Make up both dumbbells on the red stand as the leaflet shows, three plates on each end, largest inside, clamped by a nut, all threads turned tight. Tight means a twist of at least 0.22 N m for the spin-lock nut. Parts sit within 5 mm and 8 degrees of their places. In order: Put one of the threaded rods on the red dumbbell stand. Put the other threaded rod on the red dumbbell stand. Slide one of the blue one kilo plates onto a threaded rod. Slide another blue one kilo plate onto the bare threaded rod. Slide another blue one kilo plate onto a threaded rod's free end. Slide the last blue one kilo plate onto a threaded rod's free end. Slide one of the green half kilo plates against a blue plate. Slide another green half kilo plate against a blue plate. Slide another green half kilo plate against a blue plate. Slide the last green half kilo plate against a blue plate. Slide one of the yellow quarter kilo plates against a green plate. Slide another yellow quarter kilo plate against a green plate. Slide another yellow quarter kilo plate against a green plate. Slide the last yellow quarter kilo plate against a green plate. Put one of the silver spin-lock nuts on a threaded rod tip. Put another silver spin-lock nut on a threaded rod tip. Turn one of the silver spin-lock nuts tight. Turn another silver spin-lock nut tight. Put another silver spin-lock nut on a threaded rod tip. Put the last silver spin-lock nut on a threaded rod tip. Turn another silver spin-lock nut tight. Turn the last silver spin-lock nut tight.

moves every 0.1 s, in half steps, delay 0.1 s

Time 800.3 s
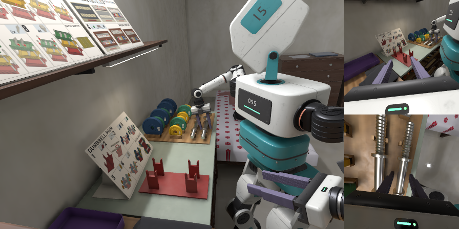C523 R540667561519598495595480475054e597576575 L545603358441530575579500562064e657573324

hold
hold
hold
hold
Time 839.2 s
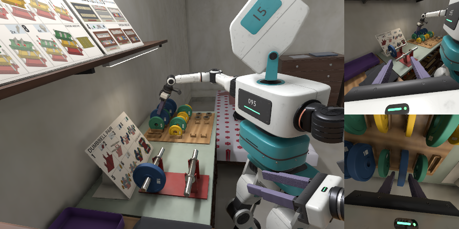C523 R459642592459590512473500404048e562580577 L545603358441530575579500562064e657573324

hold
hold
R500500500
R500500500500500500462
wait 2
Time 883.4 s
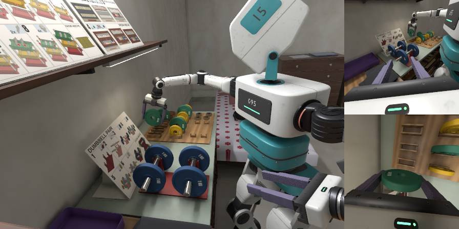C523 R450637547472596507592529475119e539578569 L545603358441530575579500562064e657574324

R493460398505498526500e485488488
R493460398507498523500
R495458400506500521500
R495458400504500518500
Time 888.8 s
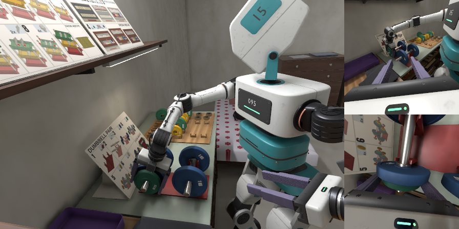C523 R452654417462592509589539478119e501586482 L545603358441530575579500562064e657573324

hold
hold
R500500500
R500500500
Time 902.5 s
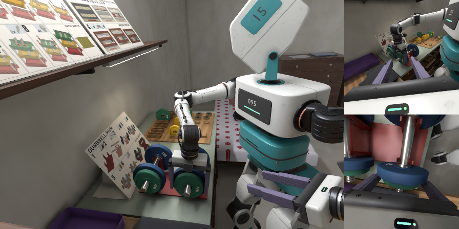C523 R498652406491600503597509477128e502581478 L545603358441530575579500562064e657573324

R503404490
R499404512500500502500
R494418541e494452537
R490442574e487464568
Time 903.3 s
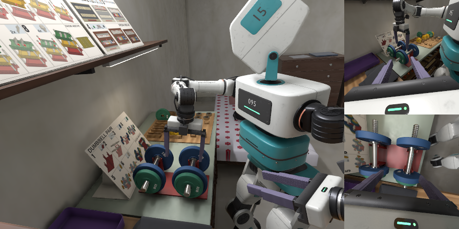C523 R495623424488599503596512476128e500567497 L545603358441530575579500562064e657573324

R486494610502502504500e512498603
R486496612e519500602
R486498612502500502500e527506602
R486502610502500502500e535510599
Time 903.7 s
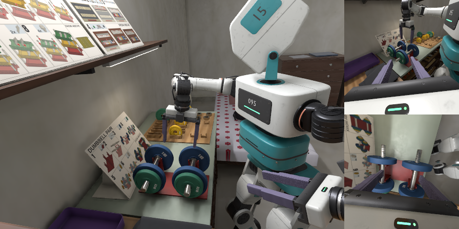C523 R493621445486599503596515476128e502567520 L545602358441530575579500562064e657573324

R486502610e543514596
R486504610502502502500e551514593
R486508610504502504500e559512592
R486508610
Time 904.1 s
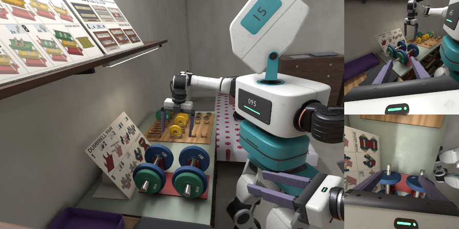C523 R489622473484599504596516476128e512570543 L545603358441530575579500562064e657573324

R486508608502500502500
R486508608
R486508610502502504500
R486508610
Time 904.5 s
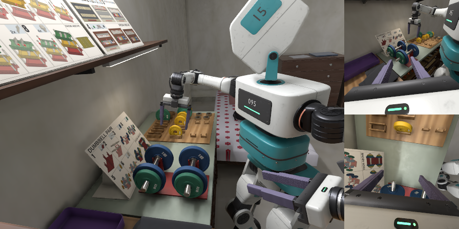C523 R486624497482598505595518476128e528574561 L545603358441530575579500562064e657573324

R486508608502500504500
R486506608502500504500
R486508608
R486508610500502504500
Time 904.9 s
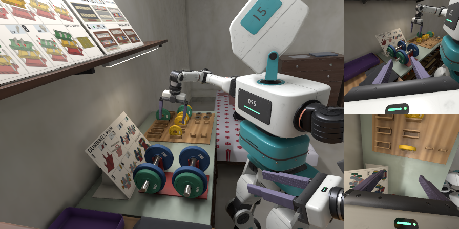C523 R483625518480598505595521476128e545577572 L545603358441530575579500562064e657573324

R486508610
R486506610502500504500
R486506608502500504500e544506511
R486508608502502504500e535508508
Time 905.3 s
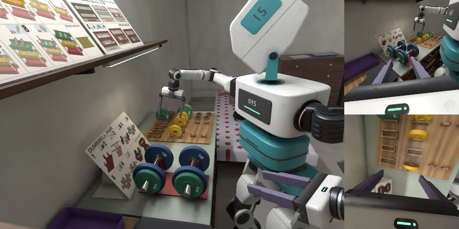C523 R480627543478597505594522475128e559578577 L545603358441530575579500562064e657573324

R486508608502502504500e529504507
R486506608502502504500e521502506
R486506608e512502503
R486508610502500504500e504502502
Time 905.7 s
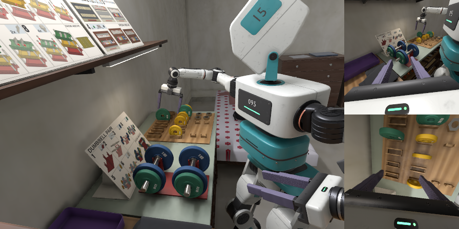C523 R476629570476597506593525475128e565579578 L545603358441530575579500562064e657574324

R484508608503500506500e498500500
R484508608e488498497
R485510604502502504500e478498498
R484518588
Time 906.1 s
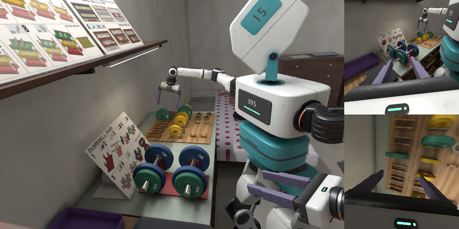C523 R474630591473596507593527475128e564579578 L545603358441530575579500562064e657574324

R483524568
R486522540502500502500
R490514515
R494506505
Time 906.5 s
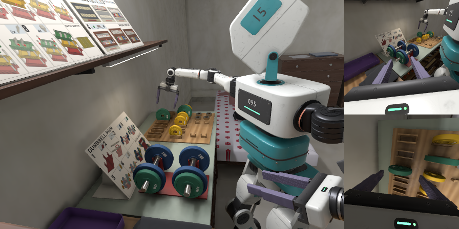C523 R471635610472596507592529474128e558579576 L545603358441530575579500562064e657574324

hold
hold
hold
hold
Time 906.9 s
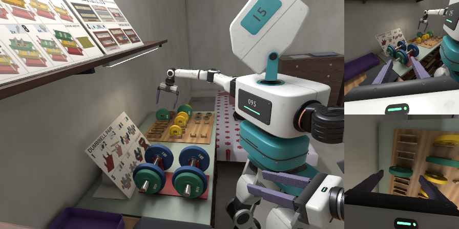C523 R470636610472596508592529475128e558579576 L545603358441530575579500562064e657574324

hold
R494516499
R486534500500500502500
R478560502
R475578507
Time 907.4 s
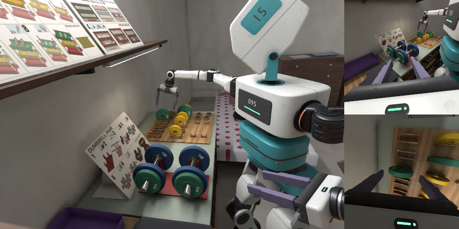C523 R468640610471595508592530475128e557579576 L545603358441530575579500562064e657574324

R477580507
R481568506
R487546506
R490528503
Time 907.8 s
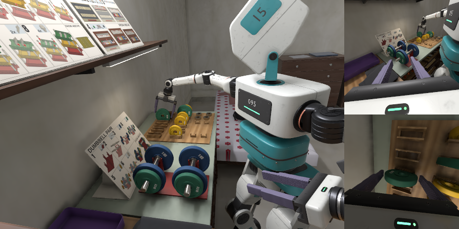C523 R464655611471595508592530475128e550580574 L545603358441530575579500562064e657574324

R496512500
hold
hold
R500500500500500500476
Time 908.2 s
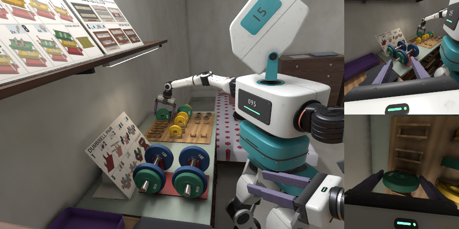C523 R462660612471595508592530475128e547581573 L545603358441530575579500562064e657574324

hold
hold
hold
hold
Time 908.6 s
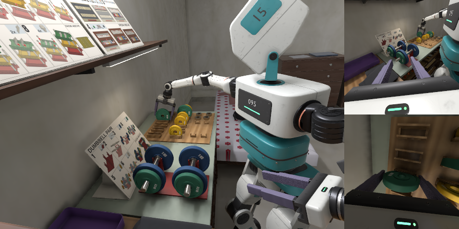C523 R462660612471595508592530475120e547581573 L545603358441530575579500562064e657574324

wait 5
R500500498
hold
hold
R500480498
R500456496
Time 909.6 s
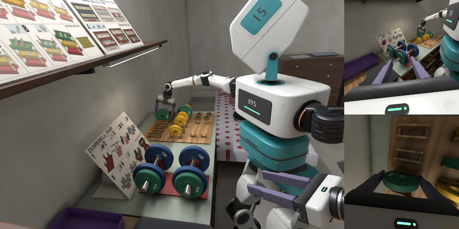C523 R462660612471595508592530475119e548581573 L545603358441530575579500562064e657574324

R499428492
R500414478498500500500
R504428449498500498500
R505454421500500496500
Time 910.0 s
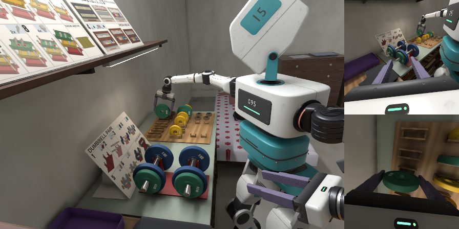C523 R462647610472596508592529475119e550580574 L545603358441530575579500562064e657574324

R507468403500498496500
R508474394498498496500
R510476392495500494500
R508476392495498494500
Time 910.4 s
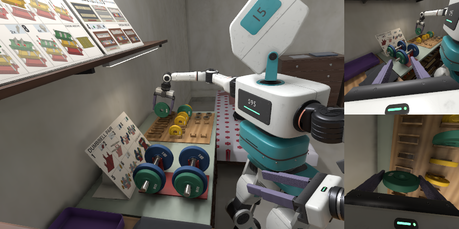C523 R464639590474596508593527475119e556579576 L545603358441530575579500562064e657574324

R508478390497498494500
R508478390497498494500
R508478390497498494500
R510482390497498494500
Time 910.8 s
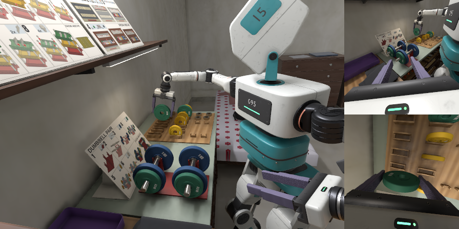C523 R466635567478597506594522475119e554578575 L545603358441530575579500562064e657574324

R510496390497498494500
R508510392497500494500e462496486
R508522394497500494500e460492482 Le500492502
R509528396497498494500e458494481 Le500496502
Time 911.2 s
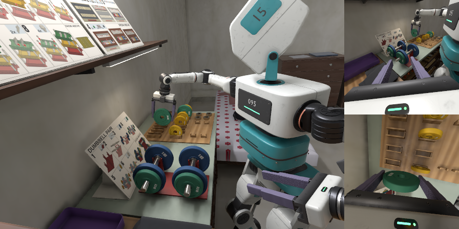C523 R468634543482598505595518476119e546578572 L545602358441530575579500562064e657573324

R509530396498498496500
R509528396497498494500
R511530396497498494500
R509528396498498496500
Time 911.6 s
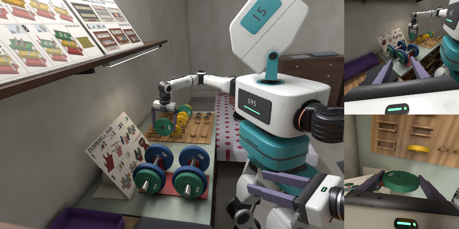C523 R469641523486599504596515476119e535578567 L545603358441530575579500562064e657573324

R507528397498498496500e439504455
R505528397498498496500e438502449
R498524406498500496500e444502446
R491518420e452504447
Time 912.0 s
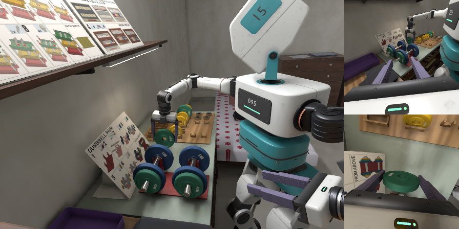C523 R471649497490599503597511477119e522579556 L545603358441530575579500562064e657572324

R492510451
R495502476
R499496492
hold
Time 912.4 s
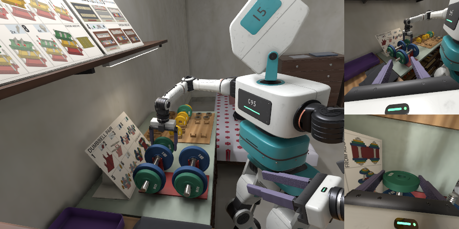C523 R470652485491600502597510477119e515580548 L545603358441530575579500562064e657573324

hold
hold
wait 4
R499498494
R496498484
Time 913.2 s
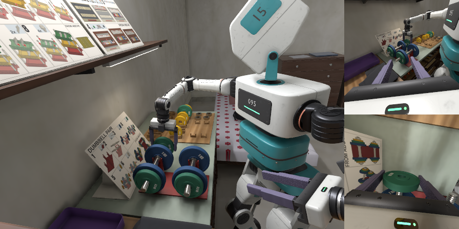C523 R470652485491600502597510477119e515580548 L545603358441530575579500562064e657573324

R496498478498498502500
R496498478
R498498480
R496496482
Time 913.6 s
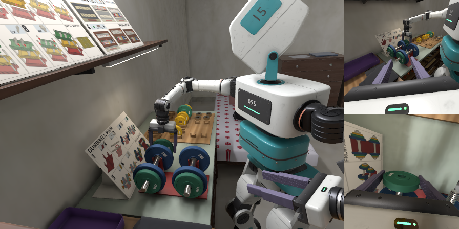C523 R469652480490599501597510478119e513580545 L545603358441530575579500562064e657573324

hold
hold
R502496500
hold
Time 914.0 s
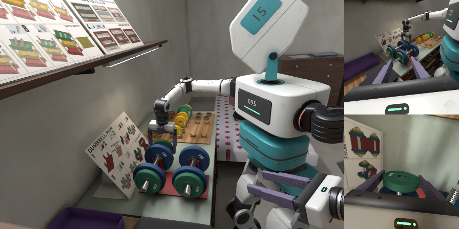C523 R468652479490599501597510478119e511580543 L545603358441530575579500562064e657573324

R500496496
R496496482
R492496467
R491496455
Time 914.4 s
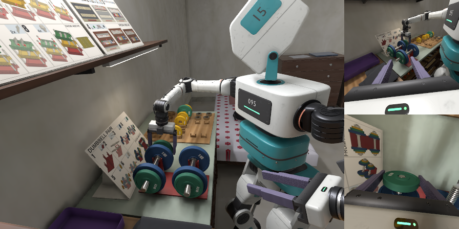C523 R468652476490599501597510478119e511580542 L545603358441530575579500562064e657573324

R489496453
R492498463500500500500
R495500476500500500510
R499500488
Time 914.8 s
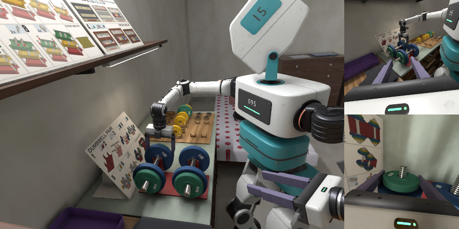C523 R466652467490600502597510478119e506581534 L545603358441530575579500562064e657573324

R500498496
hold
hold
hold
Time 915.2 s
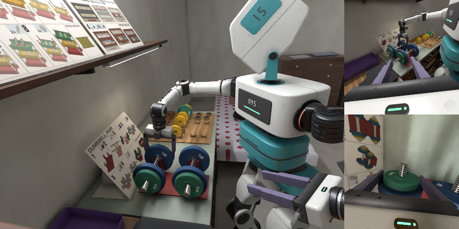C523 R465652466490599502597510478128e505581532 L545603358441530575579500562064e657573324

hold
hold
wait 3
R503480506
R507456511
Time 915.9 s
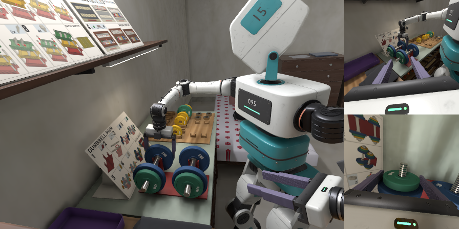C523 R466652466490599502597510478128e505581532 L545603358441530575579500562064e657573324

R510434521e510466519
R514428533
R519448558
R523474584500502498500
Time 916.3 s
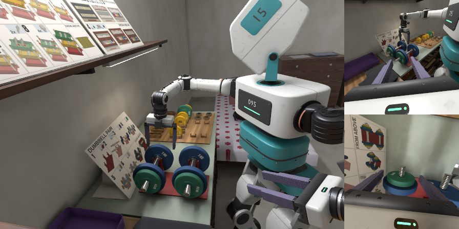C523 R468638472489599501597511478128e508575537 L545603358441530575579500562064e657573324

R527492600500502496500
R528496604
R528498604502500496500
R528500604e569498563
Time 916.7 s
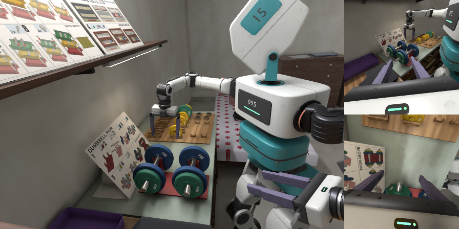C523 R474636494491600501597509477128e520576554 L545603358441530575579500562064e657573324

R528500606502502496500
R528498606
R530500605
R528500604500502498500
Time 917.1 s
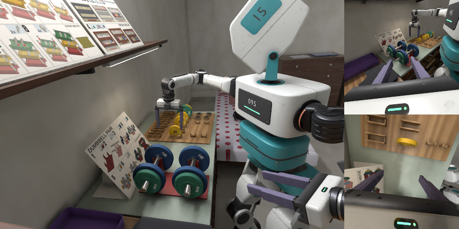C523 R480636518493600501597507476128e536577567 L545603358441530575579500562064e657573324

R528498604
R528498606502500496500
R528498606502500496500
R526498604
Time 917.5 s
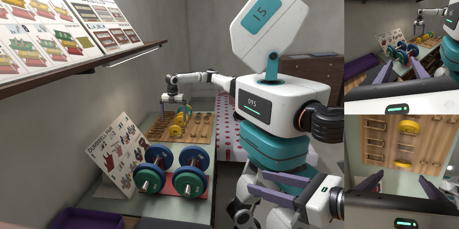C523 R486635541495600501597505476128e554579575 L545603358441530575579500562064e657573324

R528500606502502498500
R530500605
R528498604500502498500e545510503
R528498604
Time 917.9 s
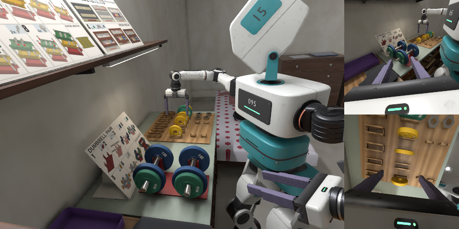C523 R492635561496600501597504475128e567580578 L545603358441530575579500562064e657573324

R528500604502502498500
R528500606
R526498606502502498500
R528498606
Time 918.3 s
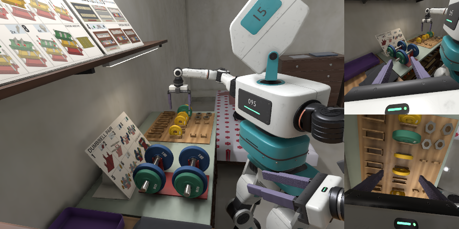C523 R498635584498600500597502474128e573581578 L545603358441530575579500562064e657573324

R528498604502500498500e496504498
R526500604502500498500
R522506592
R521514576502502498500
